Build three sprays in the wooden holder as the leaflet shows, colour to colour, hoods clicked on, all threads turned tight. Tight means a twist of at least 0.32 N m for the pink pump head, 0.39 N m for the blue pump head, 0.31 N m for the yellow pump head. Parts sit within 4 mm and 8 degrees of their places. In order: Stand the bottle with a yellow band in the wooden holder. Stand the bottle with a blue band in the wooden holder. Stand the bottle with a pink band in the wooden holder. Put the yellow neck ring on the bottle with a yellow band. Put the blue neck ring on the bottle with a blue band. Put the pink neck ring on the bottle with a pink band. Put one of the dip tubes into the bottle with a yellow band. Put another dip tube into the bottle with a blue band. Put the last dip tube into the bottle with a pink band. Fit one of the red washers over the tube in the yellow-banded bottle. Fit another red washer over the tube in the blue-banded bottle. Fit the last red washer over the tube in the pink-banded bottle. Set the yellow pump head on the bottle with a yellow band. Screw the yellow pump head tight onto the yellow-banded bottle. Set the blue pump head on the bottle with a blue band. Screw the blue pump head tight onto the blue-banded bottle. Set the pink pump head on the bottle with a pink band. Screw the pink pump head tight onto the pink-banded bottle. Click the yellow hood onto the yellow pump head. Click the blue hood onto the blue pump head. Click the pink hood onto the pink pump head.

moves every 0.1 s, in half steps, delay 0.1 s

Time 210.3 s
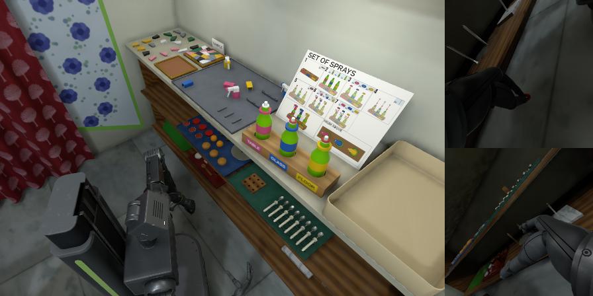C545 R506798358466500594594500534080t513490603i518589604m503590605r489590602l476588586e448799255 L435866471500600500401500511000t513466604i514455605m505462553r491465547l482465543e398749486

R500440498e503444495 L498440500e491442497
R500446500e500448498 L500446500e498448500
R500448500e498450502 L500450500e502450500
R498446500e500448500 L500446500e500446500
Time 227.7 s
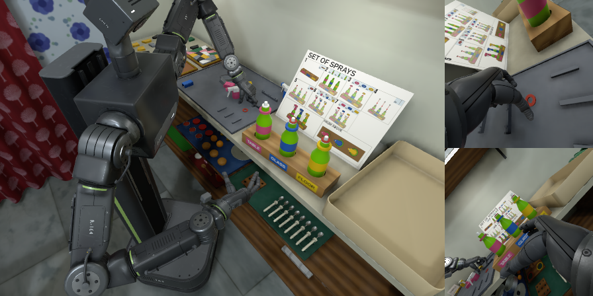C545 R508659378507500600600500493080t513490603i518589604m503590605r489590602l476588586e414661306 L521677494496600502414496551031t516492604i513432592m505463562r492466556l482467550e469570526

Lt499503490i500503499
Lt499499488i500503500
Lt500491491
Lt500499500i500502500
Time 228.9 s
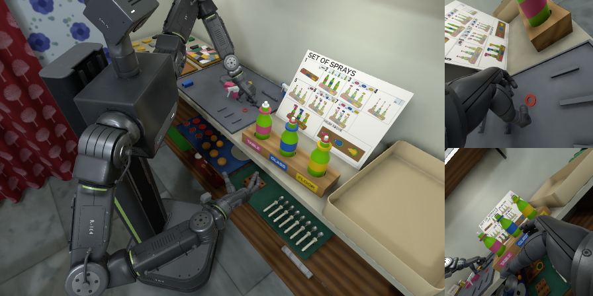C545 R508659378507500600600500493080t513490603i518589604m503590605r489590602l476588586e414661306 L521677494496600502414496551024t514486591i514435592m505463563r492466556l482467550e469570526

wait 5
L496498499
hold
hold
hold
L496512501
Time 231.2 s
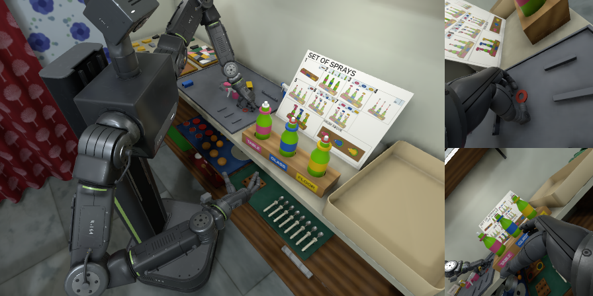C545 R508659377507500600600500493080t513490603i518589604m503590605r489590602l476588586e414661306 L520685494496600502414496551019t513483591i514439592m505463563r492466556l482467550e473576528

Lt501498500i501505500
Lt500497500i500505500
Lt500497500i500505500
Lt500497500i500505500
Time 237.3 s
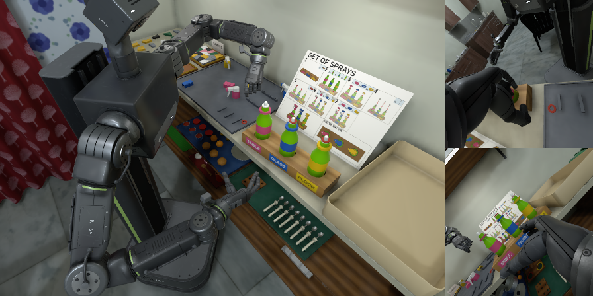C545 R508659378506500600600500494080t513490603i518589604m503590605r489590602l476588586e413661307 L520649470497600504538498593024t513486591i513436591m505463562r492466556l482467550e475606534

Re498500502 L484590513499546496500e517504493
L489592508499546494500e528506488
L494596503499544494500e536506485
Re503500493 L496590501499540494500e538506482
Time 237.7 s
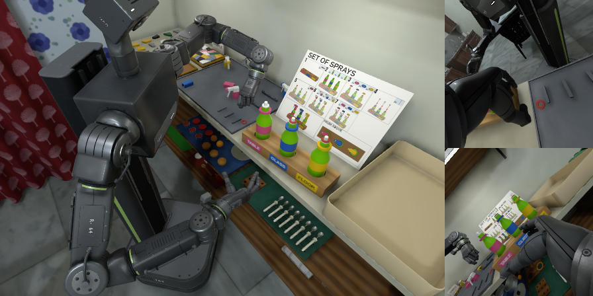C545 R508659378507500600600500493080t513490603i518589604m503590605r489590602l476588586e413661307 L518666472500600504562497578024t513486591i513436591m505463562r492466556l482467550e479607533

L496580501499534494500
L496554501499524496500
hold
L498508498
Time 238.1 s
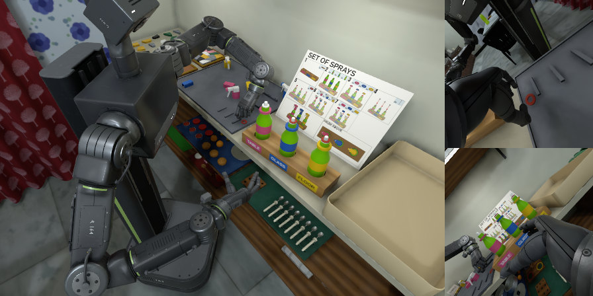C545 R508659378507500600600500493080t513490603i518589604m503590605r489590602l476588586e414661306 L517677472503600503574496567024t513486591i513436591m505463562r492466556l482467550e484608530

hold
hold
L498500500
L498514500
L496528501
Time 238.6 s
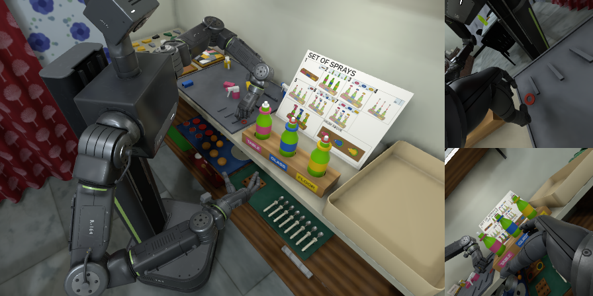C545 R508659378507500600600500493080t513490603i518589604m503590605r489590602l476588586e413661306 L518677472503600503574496567024t513486591i513436591m505463562r492466556l482467550e484608530

L496536501
L498536500
L498528500
L498520498
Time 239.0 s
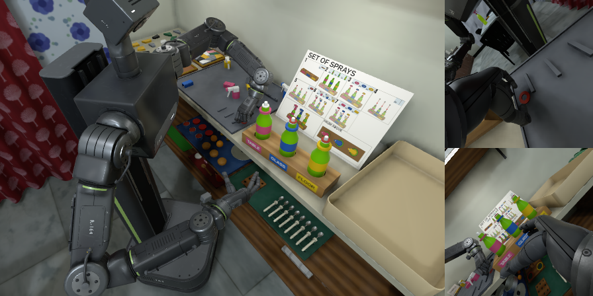C545 R508659378507500600600500493080t513490603i518589604m503590605r489590602l476588586e413661306 L517684472503600503574496567024t513486591i513436591m505463562r492466556l482467550e486609529

hold
hold
L498500500
hold
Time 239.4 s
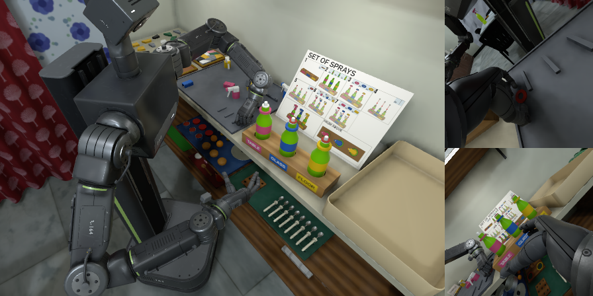C545 R508659378507500600600500493080t513490603i518589604m503590605r489590602l476588586e413661306 L517685472503600503574496567024t513486591i513436591m505463562r492466556l482467550e486609529

hold
L498500502i500499501
L496500503
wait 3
Lt500498500i500502501
Lt500495500i500505501
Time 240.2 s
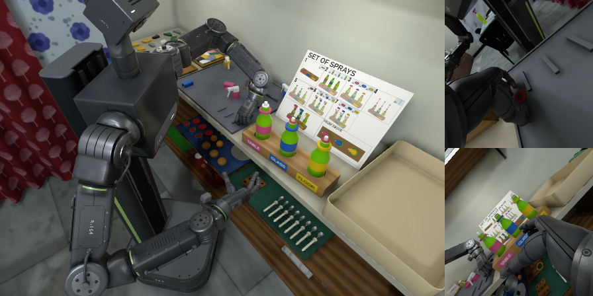C545 R508659378507500600600500493080t513490603i518589604m503590605r489590602l476588586e413661306 L517685472503600503574496567023t513486591i513436591m505463562r492466556l482467550e486609529

Li501505500
Li501505500
Li501505500
Li500505500
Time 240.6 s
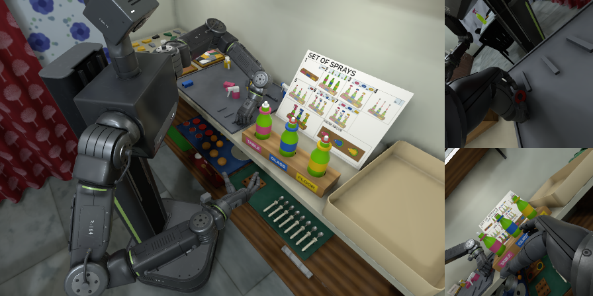C545 R508659378507500600600500493080t513490603i518589604m503590605r489590602l476588586e413661306 L517685472503600503574496567016t513481591i514441591m505463562r492466556l482467550e486609529

Lt501498500
Lt501497500i501505500
Lt501496500i501505501
Lt500496500
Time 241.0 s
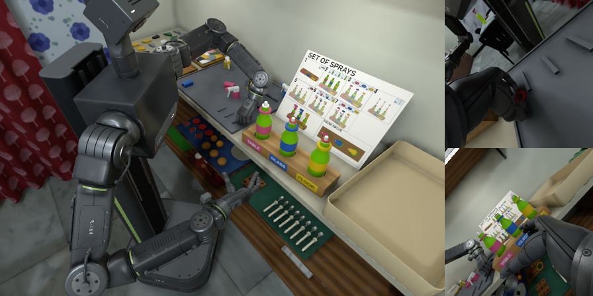C545 R508659378507500600600500493080t513490603i518589604m503590605r489590602l476588586e413661306 L517685472503600503574496567012t514479591i515445592m505463562r492466556l482467550e486609529

Lt500499499i500502499r500500499
Lt500497498i500503498m500500498r500500498l500500498
Lm500500497r500500497
Lt500496498i501505498
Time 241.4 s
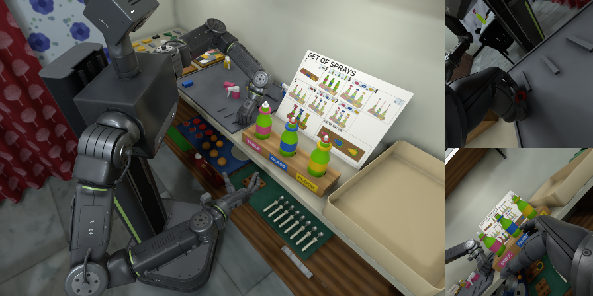C545 R508659378507500600600500493080t513490603i518589604m503590605r489590602l476588586e414661306 L517685472503600503574496567012t514478591i515445592m505463560r492466554l482467549e486609529

Lt500496499m500500497r500500498l501500498
hold
Lm500500497r500500498l500500498
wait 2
L498494500t500497499i501505499r500499499l500499499
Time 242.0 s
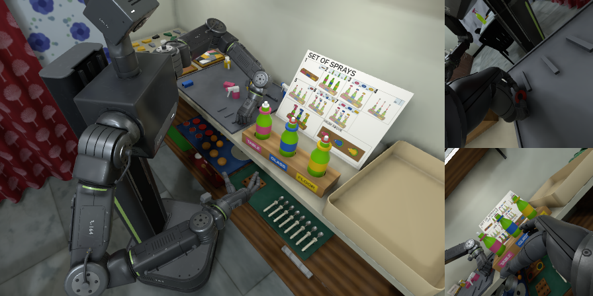C545 R508659378507500600600500493080t513490603i518589604m503590605r489590602l476588586e413661306 L517685472503600503574496567011t515478591i515445592m506463556r492466551l482467546e486609529

L498488500i500504499m500500501
L498478500t499498499
L498470498m500500502r500500501l500500501
L498462498t500498499
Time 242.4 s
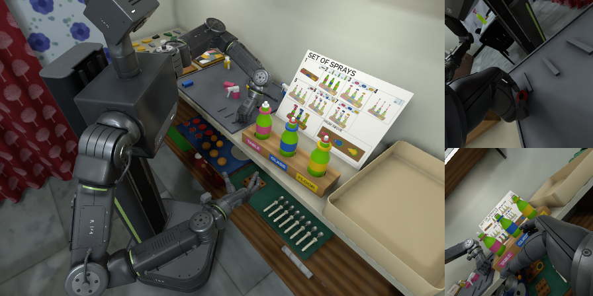C545 R508659378506500600600500494080t513490603i518589604m503590605r489590602l476588586e413661306 L517682472503600503574496567008t514477590i515448591m505463557r492466550l482466546e485609530

L498458498t500498500i500501500
L498470500t501498500i500501501m500500505r500501505l500501504
L498484500t500496500i500504501
Lt500496500
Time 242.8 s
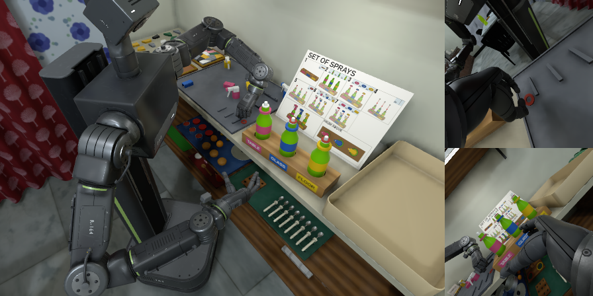C545 R508659378506500600600500494080t513490603i518589604m503590605r489590602l476588586e413661306 L517677472503600503574496567005t514474590i515450592m506464561r492467555l482467549e483608531

Lt500496500i501505500
Lt500497500i501505499
Lt500497500i501505499
Lt500496500
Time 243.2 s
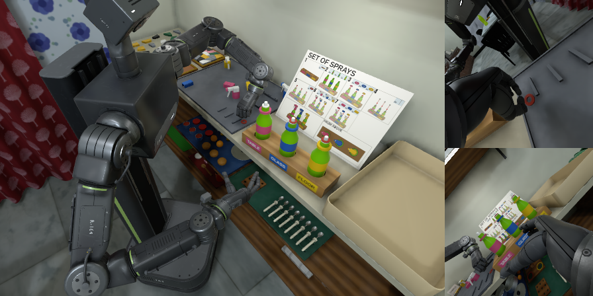C545 R508659378507500600600500493080t513490603i518589604m503590605r489590602l476588586e413661306 L517677472503600503574496567000t514470590i516456591m506463562r492467556l482467550e483608531

Lt500503500i499492500
L498504498t500509500i498486500
L498508498t499515500i497482500
L498510498t499513500i498486500
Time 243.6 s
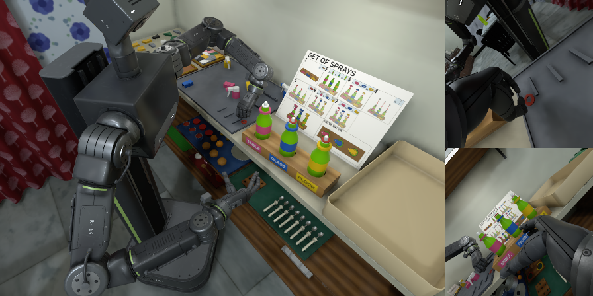C545 R508659378507500600600500493080t513490603i518589604m503590605r489590602l476588586e413661306 L517677472503600503574496567011t514477591i514444591m506463562r492467556l482467550e483608531

L498512498t499509500
L498512498
L500512498
L500512498
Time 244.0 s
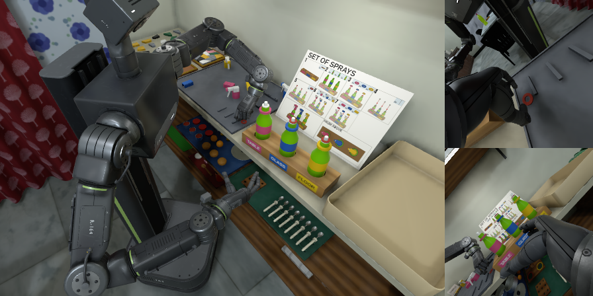C545 R508659378507500600600500493080t513490603i518589604m503590605r489590602l476588586e413661306 L517680472503600503574496567024t513486591i513436591m506463562r492467556l482467550e484609530

L498512498
L498512500
L498514500
L498514500
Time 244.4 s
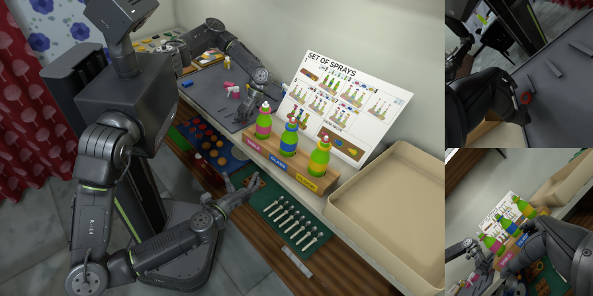C545 R508659378507500600600500493080t513490603i518589604m503590605r489590602l476588586e413661306 L517682472503600503574496567024t513486591i513436591m506463562r492467556l482467550e485609530

L498514498
L498514498
L498514498
hold
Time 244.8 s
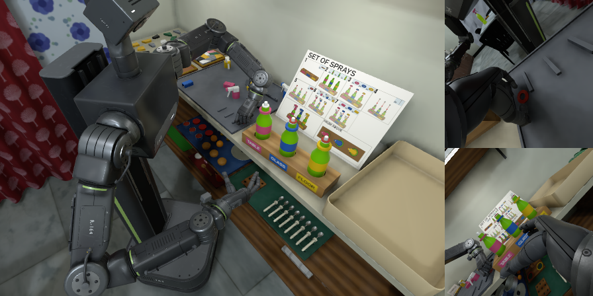C545 R508659378507500600600500493080t513490603i518589604m503590605r489590602l476588586e413661306 L517685472503600503574496567024t513486591i513436591m506463562r492467556l482467550e486610529

L498504500
hold
Li500499501
hold
Lt500496500i500503501
Lt501495500i501504501
Li501505501
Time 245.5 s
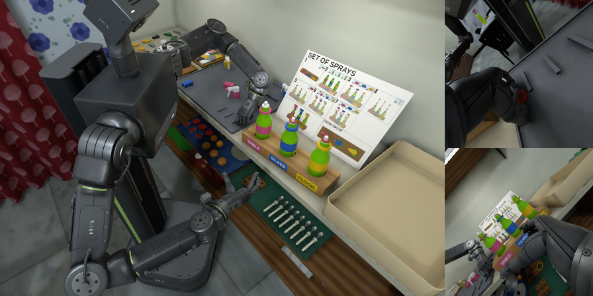C545 R508659377507500600600500493080t513490603i518589604m503590605r489590602l476588586e413661306 L517685472503600503574496567022t513484591i513436591m506463562r492467556l482467550e486610529

hold
Li500505500
Lt500498500i500505500
Lt500497500i500505500
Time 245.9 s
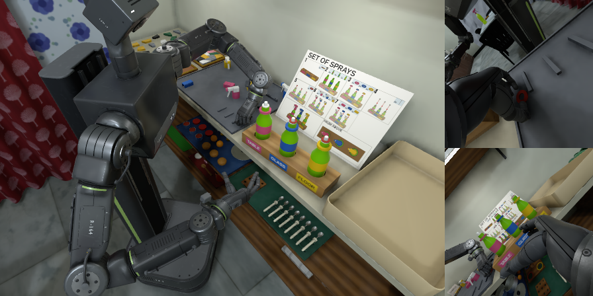C545 R508659377507500600600500493080t513490603i518589604m503590605r489590602l476588586e414661306 L517685472503600503574496567016t514481591i514441591m506463562r492467556l482467550e486610529

Lt500497500i500505500
Lt500497500i500505501
Lt500497500
Lt500500499i500501499
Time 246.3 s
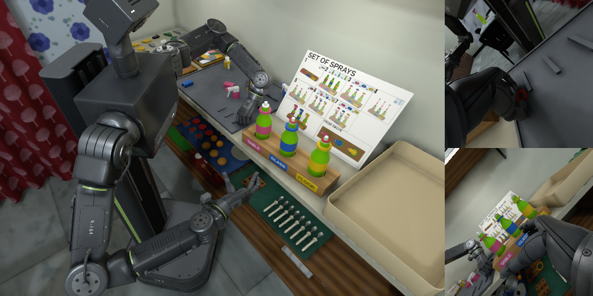C545 R508659377507500600600500493080t513490603i518589604m503590605r489590602l476588586e414661306 L517685472503600503574496567011t514478591i514445592m506463562r492467556l482467550e486610529

Lt500498498i500503498m500500498r500500498l501500498
Li501504498m500500497r500500497
L498496500t501496499
L498492500i501505499m500500497r500500497l500500498
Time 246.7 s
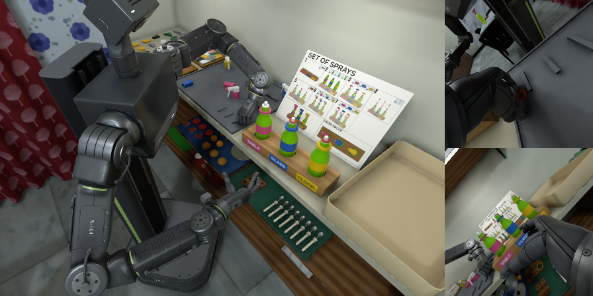C545 R508659378507500600600500493080t513490603i518589604m503590605r489590602l476588586e414661306 L517686472503600503574496567011t514478590i515445591m506463560r492467554l482467548e486610529

L498488500t500498499i500504499l500500498
L498488500m500500497l500500498
Lr499499499l500499499
L498496498m500500499
